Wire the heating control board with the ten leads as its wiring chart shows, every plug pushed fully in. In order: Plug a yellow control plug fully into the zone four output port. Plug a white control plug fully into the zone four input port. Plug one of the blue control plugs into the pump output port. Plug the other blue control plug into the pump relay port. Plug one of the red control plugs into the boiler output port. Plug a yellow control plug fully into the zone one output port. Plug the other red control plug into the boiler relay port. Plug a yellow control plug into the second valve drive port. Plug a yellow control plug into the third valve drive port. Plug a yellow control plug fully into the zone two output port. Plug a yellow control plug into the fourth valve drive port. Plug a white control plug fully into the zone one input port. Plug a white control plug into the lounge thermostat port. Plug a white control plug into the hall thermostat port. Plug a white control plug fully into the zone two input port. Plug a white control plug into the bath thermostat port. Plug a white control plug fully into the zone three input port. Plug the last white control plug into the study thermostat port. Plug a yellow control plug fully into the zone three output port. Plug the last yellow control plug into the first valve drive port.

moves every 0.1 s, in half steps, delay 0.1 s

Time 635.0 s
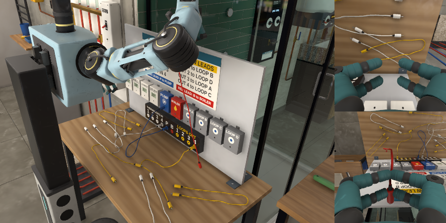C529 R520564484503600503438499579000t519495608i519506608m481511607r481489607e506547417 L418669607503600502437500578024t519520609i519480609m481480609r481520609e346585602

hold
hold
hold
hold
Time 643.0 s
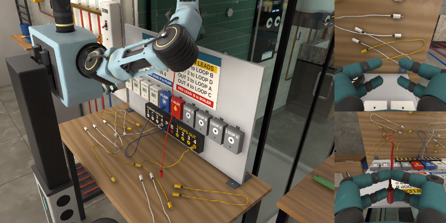C529 R520564484503600503438499579000t519495609i519506608m481511607r481489607e506547417 L418669607503600502437500578024t519520609i519480609m481480609r481520609e346585602

hold
R492500494502498501500
R487502487505498504500
R475502477512498510500
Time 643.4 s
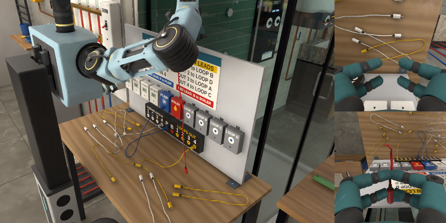C529 R519564484503600503438499578000t519495609i519506608m481511607r481489607e506547417 L418669607503600502437500578024t519520609i519480609m481480609r481520609e346585602

R465504467519500515500
R453506457525500520500
R446508449528500522500
R440508444530500524500
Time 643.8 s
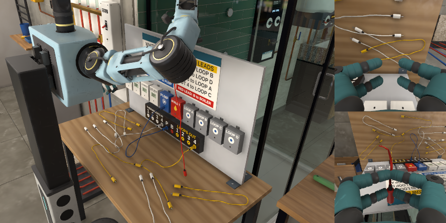C529 R514565480495599514438486577000t519495608i519506608m481511607r481489607e505553411 L418669607503600502437500578024t519520609i519480609m481480609r481520609e346585602

R438510443530500527500
R437510444532498528500
R436512446533498529500
R433518449535498530500
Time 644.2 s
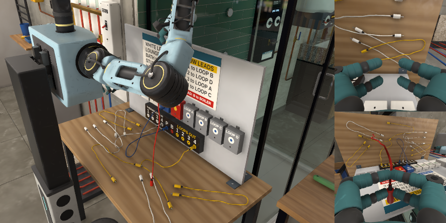C529 R504567471482594531441465573000t519495608i519506608m481511607r481489607e499565402 L418669607503600502437500578024t519520609i519480609m481480609r481520609e346585602

R433528456538498533500
R448544484535498530500
R469556519528498525500
R495564557517498517500
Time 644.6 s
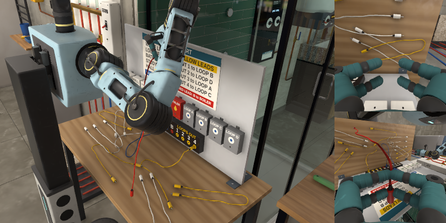C529 R495571466468582548448442563000t519495608i519506608m481511607r481489607e490581394 L418669607503600502437500578024t519520609i519480609m481480609r481520609e346585602

R512566584505498509500
R513568608493496502500
R502570622482492501500
R473572632468488498500
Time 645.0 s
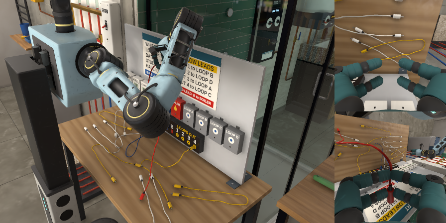C529 R496582480462578549451438561000t519495609i519506608m481511607r481489607e489582394 L418669607503600502437500578024t519520609i519480609m481480609r481520609e346585602

R444574634460486496500
R414576626453484495500e602362632
R397582612452486493500e586366658
R400600597456490488500
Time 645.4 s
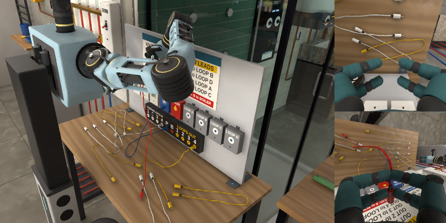C529 R488594500459587527445453569000t519495609i519506608m481511607r481489607e505563408 L418669607503600502437500578024t519520609i519480609m481480609r481520609e346585602

R414622582464496481500
R433642567474500474500
R446654554482502471500e521468663
R446658539489504468500e507478661
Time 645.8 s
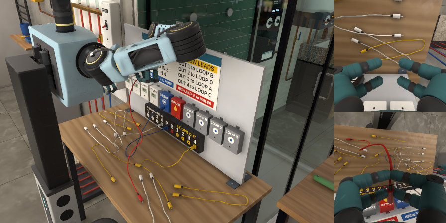C529 R475613514468595506439475575000t519495609i519506608m481511607r481489607e514548435 L418669607503600502437500578024t519520609i519480609m481480609r481520609e346585602

R439660525491504467500e492486673
R432658515492502468500e475498682
R434656512494502469500e461520686
R464654525497500472500e457542666
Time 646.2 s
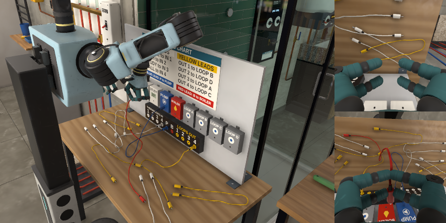C529 R466639518485599499437491577000t519495609i519506608m481511607r481489607e514545462 L418669607503600502437500578024t519520609i519480609m481480609r481520609e346584602

R505648542500500477500
R552632560504500483500e493594573
R586616572506500487500e517620524
R608606576509500489500e526632493
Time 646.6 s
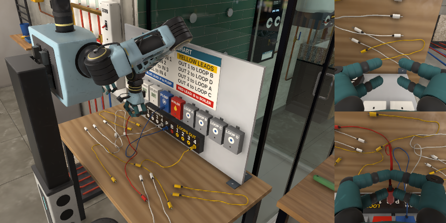C529 R467662526497600497437500578000t519495609i519506608m481511607r481489607e509554485 L417669608503600502437500578024t519520609i519480609m481480609r481520609e346585602

R617604575507500491500e521634481
R610612570507500491500e502628494
R598622563
R572640545e470626512
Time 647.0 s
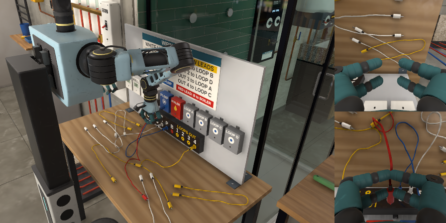C529 R484679538500600500437500578000t519495609i519506608m481511607r481489607e512575484 L418669607503600502437500578024t519520609i519480609m481480609r481520609e346584602

R546646529e459626513
R537622522e456606513
R538586523e458574517
R535548523503500500500
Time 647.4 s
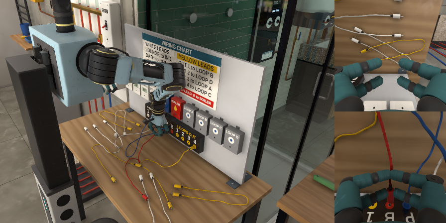C529 R493700544501600500437501578000t519495609i519506608m481511608r481489607e507594486 L418669607503600502437500578024t519520609i519480609m481480609r481520609e345584602

R528524520
hold
R509502505
hold
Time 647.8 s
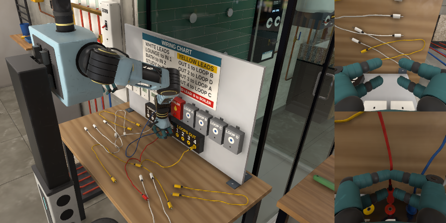C529 R497705547501600501437500578000t519495609i519506608m481511608r481489607e503600488 L418669607503600502437500578024t519520609i519480609m481480609r481520609e346584602

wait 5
R500498497
hold
hold
R504498498
R507496501
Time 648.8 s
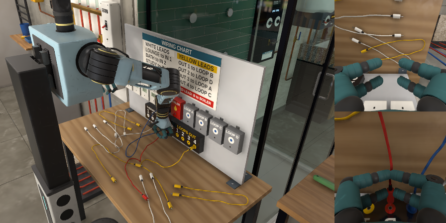C529 R497705547501600501437500578000t519495609i519506608m481511608r481489607e503600488 L418669607503600502437500578024t519520609i519480609m481480609r481520609e346584602

R510496503499500502500
R509498505
R509498505
R509498505
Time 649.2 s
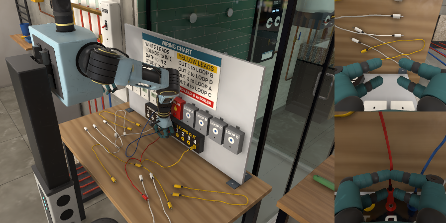C529 R499704548501600500437500578000t519495609i519506608m481511608r481489607e502600488 L418669607503600502437500578024t519520609i519480609m481480609r481520609e346584602

R511498506
R511498506
R512500507
R514498508
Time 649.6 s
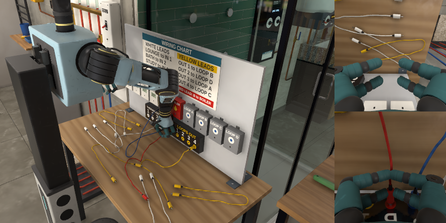C529 R500704549500600500437500578000t519495609i519506608m481511608r481489607e501601489 L418669607503600502437500578024t519520609i519480609m481480609r481520609e346584602

R517500511
R520498513
hold
hold
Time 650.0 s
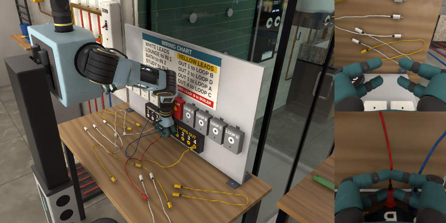C529 R502704551501600501437500578000t519495609i519506608m481511608r481489607e500602490 L417669607503600502437500578024t519520609i519480609m481480609r481520609e346585602

R506500499
R499498494
hold
hold
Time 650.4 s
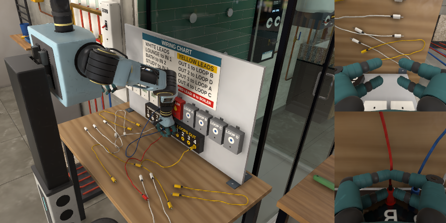C529 R502704551501600501437500578000t519495609i519506608m481511608r481489607e500602490 L417669607503600502437500578024t519520609i519480609m481480609r481520609e346585602

hold
hold
Ri500482483
Rt500507492i500488489m500488490r500511491
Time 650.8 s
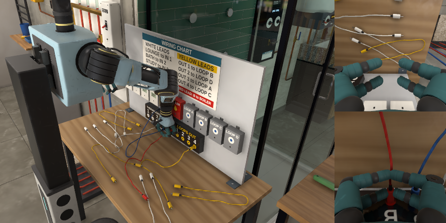C529 R502704551501600501437500578000t519495609i519506608m481511608r481489607e501602490 L418669607503600502437500578024t519520609i519480609m481480609r481520609e346584602

Rt500495498i500502497m500499497r500500498
Rt500489500i500513501m500507501r500492502
Rt500487501i500515502m500508501r500491502
Rt500488502m500508502r500490503
Rt500494501i500506501m500505501r500495501
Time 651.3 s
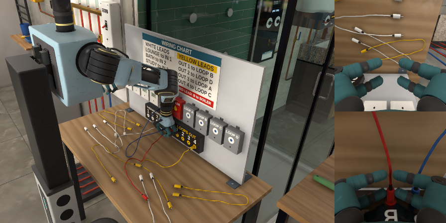C529 R502704551501600500437500578013t519486608i519515608m481516608r481484608e501602490 L418669607503600502437500578024t519520609i519480609m481480609r481520609e346584602

Rm500502500r500499500
hold
R498498496m500499500r500501500
hold
R495490493501500498500
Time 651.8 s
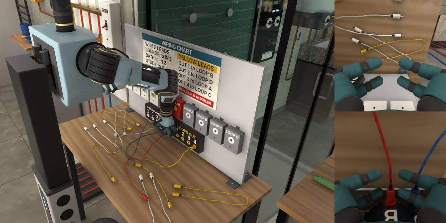C529 R502704550500600500437500578025t519480609i519520609m481520609r481480609e501602490 L418669607503600502437500578024t519520609i519480609m481480609r481520609e346584602

R490480490502502497500
R482460481502512494500
R474444469502524494500e541444481
R470438458502548497500
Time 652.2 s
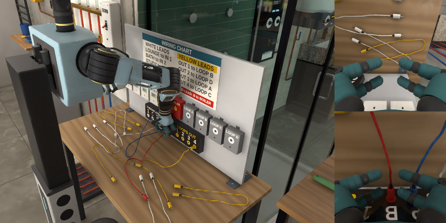C529 R500701549503600502439500579025t519480609i519520609m481520609r481480609e503599488 L418669607503600502437500578024t519520609i519480609m481480609r481520609e346584602

R473442450501568498500
R481452447500584500500
R490460446500592500500
R501470444502594501500e526480462
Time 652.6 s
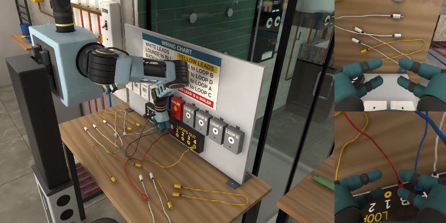C529 R496692542505600501471500596025t519480609i519520609m481520609r481480609e510590483 L418669607503600502437500578024t519520609i519480609m481480609r481520609e345584602

R512478443500594503500
R519484444500594503500
R522488443500594503500
R524488445502594501500
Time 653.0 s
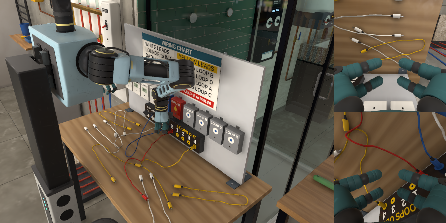C529 R498688533504600500523499597025t519480609i519520609m481520609r481480609e514587476 L418669607503600502437500578024t519520609i519480609m481480609r481520609e345584602

R524488445502592501500e517496447
R524488445502592501500e516492448
R524488445502592501500e514490447
R522488443500594503500
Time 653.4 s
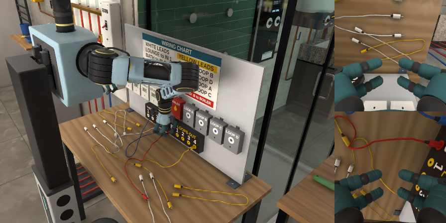C529 R502686525503600499568499574025t519480609i519520609m481520609r481480609e517587467 L418669607503600502437500578024t519520609i519480609m481480609r481520609e345584602

R523488442502594501500
R525488440502594501500
R524490438502592501500
R524490438502592501500e503494436
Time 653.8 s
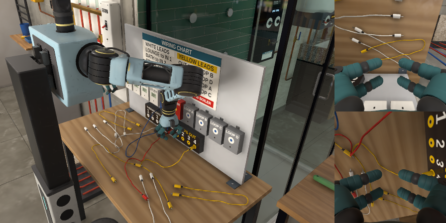C529 R506684516502600499595499530025t519480609i519520609m481520609r481480609e519586457 L418669607503600502437500578024t519520609i519480609m481480609r481520609e345584602

R523490436500592500500
R522488433500592500500
R524488432501594498500
R525488428501594498500
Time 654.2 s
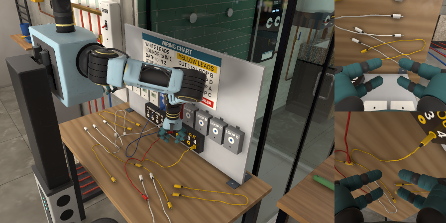C529 R510683506501600499598499480025t519480609i519520609m481520609r481480609e519585446 L418669607503600502437500578024t519520609i519480609m481480609r481520609e345585602

R524490425501594498500e486490425
R524488425501592498500
R524488425501592498500
R523488426501592498500
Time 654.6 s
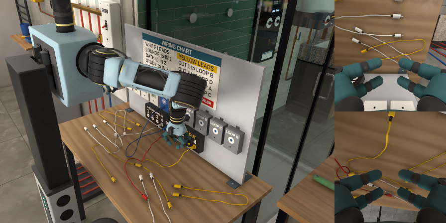C529 R514681495501600500575499434025t519480609i519520609m481520609r481480609e517584433 L418669607503600502437500578024t519520609i519480609m481480609r481520609e345584602

R522488425501592498500
R523490423501592498500
R521490429500590500500e466498434
R514498447500570500500e462522442
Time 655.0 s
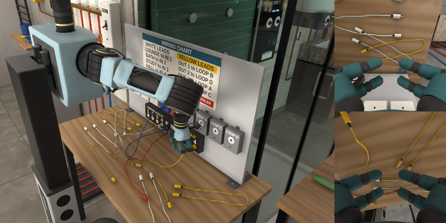C529 R518679483502600500533500406025t519480609i519520609m481520609r481480609e513582420 L418669607503600502437500578024t519520609i519480609m481480609r481520609e346584602

R510504462500550500500e459544452
R507508475500532500500e455558457
R509510476500526497500e453560463
R507510478500524497500e451562468
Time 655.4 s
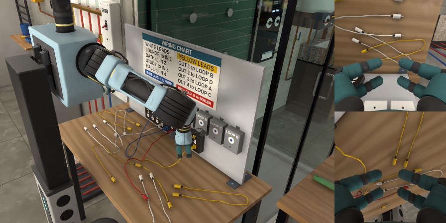C529 R519680477501600500505500400025t519480609i519520609m481520609r481480609e507587412 L418669607503600502437500578024t519520609i519480609m481480609r481520609e346585602

R507512475500524497500e447564470
R506512477501524498500e446562475
R507520475500524497500e447562480
R506562477500522497500e446576498
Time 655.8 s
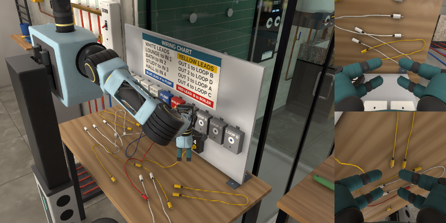C529 R521682474502600500492500400025t519480609i519520609m481520609r481480609e499597407 L418669607503600502437500578024t519520609i519480609m481480609r481520609e346585602

R505608481498518499500e448590517
R503636487
R499636494
R497608498
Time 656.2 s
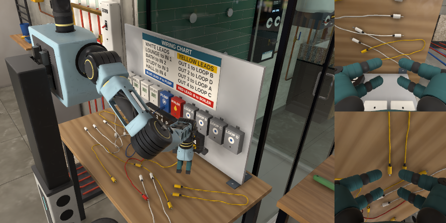C529 R522697471501600499482499402025t519480609i519520609m481520609r481480609e491609408 L418669607503600502437500578024t519520609i519480609m481480609r481520609e346585602

R497576500
R497542500
hold
R497506500501500498500
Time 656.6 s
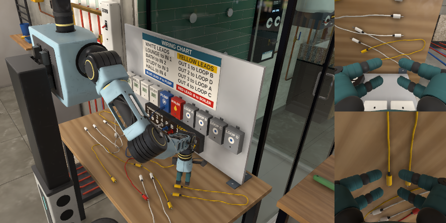C529 R522710471502600499482499402025t519480609i519520609m481520609r481480609e487618413 L418669607503600502437500578024t519520609i519480609m481480609r481520609e346585602

hold
hold
hold
R500506500
R502518501
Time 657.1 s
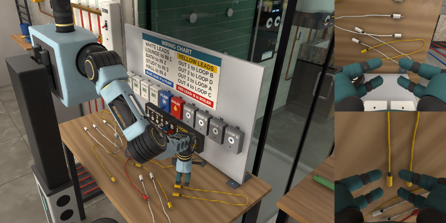C529 R522710471502600499482500402025t519480609i519520609m481520609r481480609e487618413 L418669607503600502437500578024t519520609i519480609m481480609r481520609e346585602

R500536503
R502550504
R500552503501500498500
R499548502
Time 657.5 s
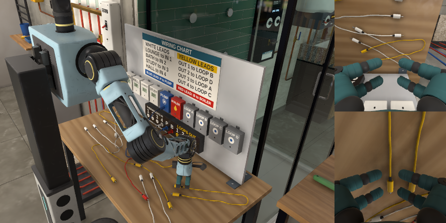C529 R522716472502600499482500402025t519480609i519520609m481520609r481480609e486621416 L418669607503600502437500578024t519520609i519480609m481480609r481520609e346585602

R498536499
R498526499
hold
hold
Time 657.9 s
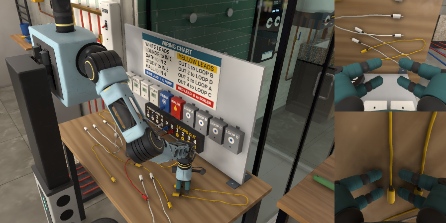C529 R522722472502600500482500402025t519480609i519520609m481520609r481480609e485624420 L418669607503600502437500578024t519520609i519480609m481480609r481520609e346585602

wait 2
Rt500505500i500495500m500496501r500504501
hold
Rt500505500i500495500m500496501r500504501
Rt500505500i500495500m500496501r500504501
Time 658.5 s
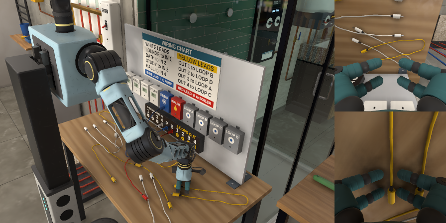C529 R522722472502600500482500402018t519483609i519517609m481517608r481483608e485624420 L418669607503600502437500578024t519520609i519480609m481480609r481520609e346585602

Rt500505500i500495500m500496501r500504501
Rt500505500i500495500m500496501r500504501
Rt500505500i500495500m500501501r500499501
R500504497t500505500i500495500
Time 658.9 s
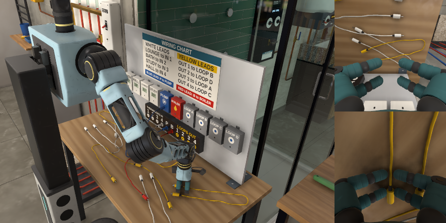C529 R522722472502600500482500402007t519489609i519512609m481513609r481487609e485624420 L418669607503600502437500578024t519520609i519480609m481480609r481520609e346585602

Rt500505500i500495500r500499500
Rt500505500i500495500
Rt500505500i500495500
Rt500501499i500499499m500499500
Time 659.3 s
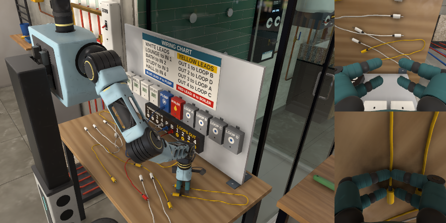C529 R522722472503600500482500402000t519494610i519508610m481514608r481486609e485624420 L418669607503600502437500578024t519520609i519480609m481480609r481520609e346585602

Rt500506495i500490493m500491495r500509495
Rt500511490i500483485m500483488r500517488
Rt500514487i500480480m500481483r500520483
Rm500482484
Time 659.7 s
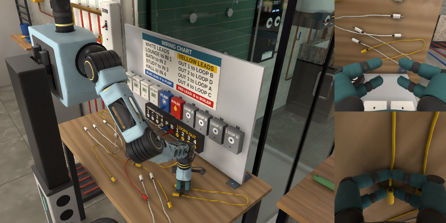C529 R522722472503600500482500402000t519495609i519507609m481512608r481488608e485624420 L418669607503600502437500578024t519520609i519480609m481480609r481520609e346585602

Ri500481481
R498500496r500518484
R498488496500500503500
R498470499501498506500
R499438504503490510500
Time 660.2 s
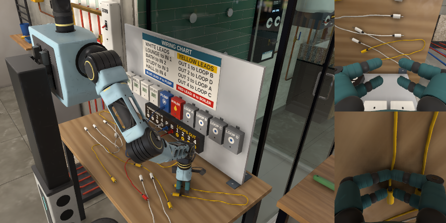C529 R522721472502600500482500402000t519495609i519506609m481511607r481488608e485624420 L418669607503600502437500578024t519520609i519480609m481480609r481520609e346585602

R496410515501478511500e530460475
R494396533501454511500
R490392551499432507500
R488400562499416504500
